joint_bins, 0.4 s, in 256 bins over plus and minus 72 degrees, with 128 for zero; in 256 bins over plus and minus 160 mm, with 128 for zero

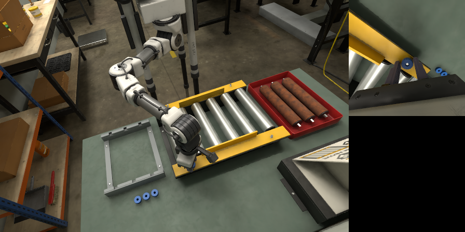R joints 50 96 -91 80 96 -90 158, 826 -110 113, 0 0 -100, 78 -62 0, 34. Torso joints 614. Base. Camera 1137 -170 768, -65 8 -76, 28 95 -15

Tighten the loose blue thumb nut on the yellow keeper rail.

128 127 130 128 127 126 45 97 126 128 128 128
